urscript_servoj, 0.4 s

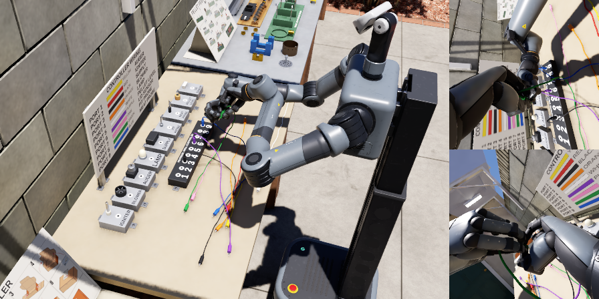R joints 29 16 -12 76 119 -73 -2, 546 25 223, -60 80 4, 78 58 23, 0, tips 18 33 107, 25 55 109, 6 45 63, -14 43 56. L joints 55 44 -65 126 20 -82 23, 538 9 240, 49 37 -79, -59 80 1, 5, tips 17 -36 123, 24 -58 124, 6 -57 124, -13 -42 57. Torso joints 742. Base. Camera 111 1420 1361, 21 -72 -66, -95 -31 3
servoj([0.5038, 0.2779, -0.2144, 1.3200, 2.0841, -1.2761, -0.0340]) # right
rq_move(254) # right
set_thumb([0.018, 0.033, 0.107]) # right
set_index([0.025, 0.055, 0.109]) # right
set_middle([0.006, 0.045, 0.063]) # right
set_ring([-0.014, 0.043, 0.056]) # right
servoj([0.9594, 0.7596, -1.1395, 2.2050, 0.3440, -1.4334, 0.3929]) # left
rq_move(243) # left
set_thumb([0.017, -0.036, 0.123]) # left
set_index([0.024, -0.058, 0.124]) # left
set_middle([0.006, -0.057, 0.124]) # left
set_ring([-0.013, -0.042, 0.057]) # left
set_torso([0.742])
set_base([0.000, 0.000, 0.0000])

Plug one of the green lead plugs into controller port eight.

servoj([0.5229, 0.2747, -0.2119, 1.2901, 2.0830, -1.2948, -0.0512]) # right
rq_move(247) # right
set_thumb([0.017, 0.032, 0.108]) # right
set_index([0.025, 0.058, 0.108]) # right
set_ring([-0.013, 0.043, 0.057]) # right
servoj([0.9623, 0.7560, -1.1398, 2.2034, 0.3456, -1.4362, 0.3925]) # left
rq_move(255) # left
set_thumb([0.017, -0.046, 0.120]) # left
set_index([0.024, -0.053, 0.122]) # left
set_middle([0.006, -0.051, 0.121]) # left
set_ring([-0.013, -0.041, 0.057]) # left
